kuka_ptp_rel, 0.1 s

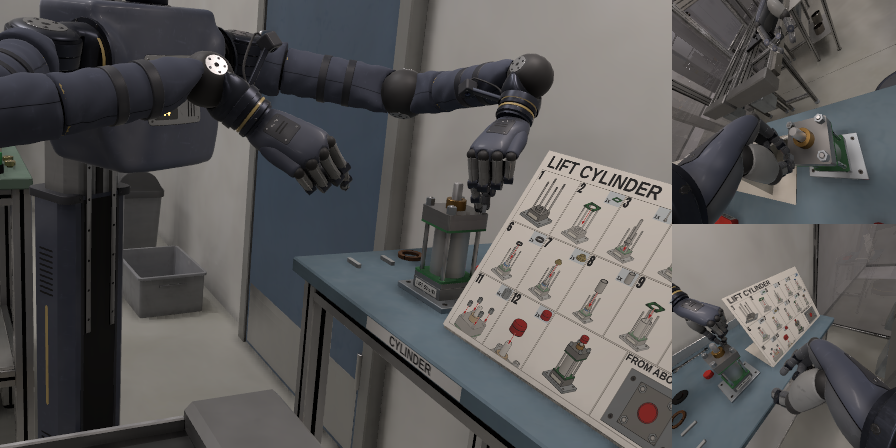R joints 77 55 -74 132 47 -59 110, 494 -63 205, 12 70 -71, 99 -17 0, 11, tips 15 28 124, 15 65 125, 6 43 74, -10 40 66, -21 39 60. L joints 82 31 -65 60 106 -86 -66, 632 162 167, 6 -1 -100, 6 100 -1, 0, tips 15 -36 124, 16 -58 125, 7 -44 65, -10 -41 57, -22 -41 52. Torso joints 678. Base. Camera 1056 -956 427, -51 82 -26, 84 54 9

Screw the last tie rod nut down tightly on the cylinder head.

R: GRIP(11.5)
L: PTP_REL {A1 1.49, A2 -4.28, A3 -0.41, A4 -7.84, A5 -0.14, A6 -6.35, A7 -10.15}
L: GRIP(0.4)
L: SET_little({little_x -0.2, little_y -0.8, little_z -1.2})
